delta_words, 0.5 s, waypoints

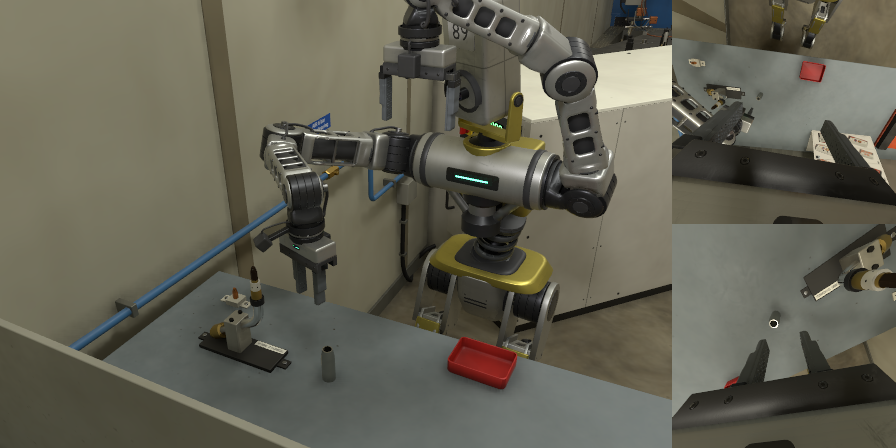R -73 620 917, 0 100 -1, -66 1 75, 44. L 128 304 970, 0 100 0, 82 0 -57, 110. Base. Camera 821, -2 46 89, 100 4 0

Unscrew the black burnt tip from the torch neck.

R left 46 up 70 away 21 cw 36 L right 0
